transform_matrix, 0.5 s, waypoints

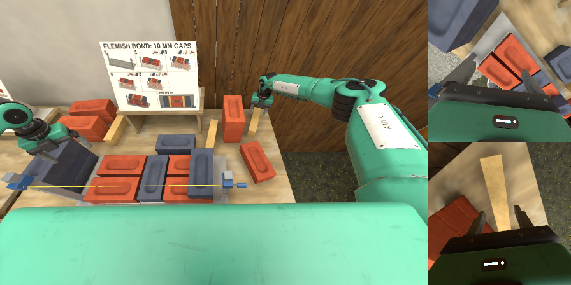R 757 -272 118, 0 1 -100, -33 -94 0, 66. L 406 541 261, 0 0 -100, 56 -83 0, 105. Base. Head -1 56. Camera 126 1 736, 56 -1 -83, -1 -100 0
right matrix: 0.943 -0.333 -0.005 0.757 -0.333 -0.943 0.005 -0.272 -0.006 -0.003 -1.000 0.118; gripper: 0.066
left matrix: 0.825 0.565 0.003 0.406 0.565 -0.825 0.001 0.541 0.003 0.001 -1.000 0.261; gripper: 0.105
base: 0.000 0.000 0.000
head: -0.014 0.976

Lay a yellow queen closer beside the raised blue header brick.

right matrix: 0.942 -0.336 -0.004 0.758 -0.336 -0.942 0.009 -0.271 -0.006 -0.007 -1.000 0.054
left matrix: 0.825 0.565 0.003 0.407 0.565 -0.825 0.001 0.541 0.003 0.001 -1.000 0.261
